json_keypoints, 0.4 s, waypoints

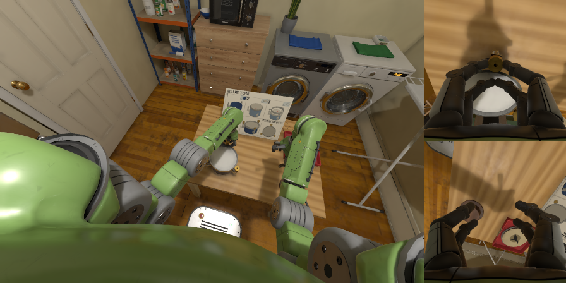R 479 -240 960, 0 0 -100, 91 41 0, 70, tips 18 -43 146, 18 43 147, -18 43 147, -18 -43 146. L 541 39 870, 0 0 -100, 10 -99 0, 21, tips 19 18 146, 18 -18 146, -18 -6 142, -18 6 142. Base. Camera 99 17 1622, 49 13 -86, 26 -97 0
{"right": {"points": [478.6, -240.4, 1080.2, 437.6, -258.8, 960.2, 519.5, -221.8, 960.2], "thumb": [18.2, -42.8, 146.3], "index": [18.4, 43.1, 146.6], "middle": [-18.4, 42.7, 146.7], "ring": [-18.4, -42.8, 146.3]}, "left": {"points": [540.7, 39.0, 989.7, 542.7, 19.1, 869.6, 538.6, 59.5, 869.7], "thumb": [18.8, 18.4, 146.3], "index": [18.4, -18.1, 146.3], "middle": [-18.4, -5.9, 142.3], "ring": [-18.4, 6.1, 142.2]}, "base": [0.0, 0.0, 0.000]}

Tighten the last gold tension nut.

{"right": {"points": [478.5, -240.3, 1080.2, 437.4, -258.7, 960.2, 519.4, -221.6, 960.2], "thumb": [18.2, -43.5, 146.3], "index": [18.4, 43.6, 146.5], "middle": [-18.4, 43.0, 146.7], "ring": [-18.4, -42.2, 146.5]}, "left": {"points": [541.1, 47.8, 989.9, 537.6, 35.2, 869.9, 546.4, 59.6, 869.9], "thumb": [18.8, 3.8, 140.6], "index": [18.4, 2.5, 138.3], "middle": [-18.4, 0.8, 139.0], "ring": [-18.4, -1.0, 138.9]}, "base": [-0.1, 0.1, 0.000]}
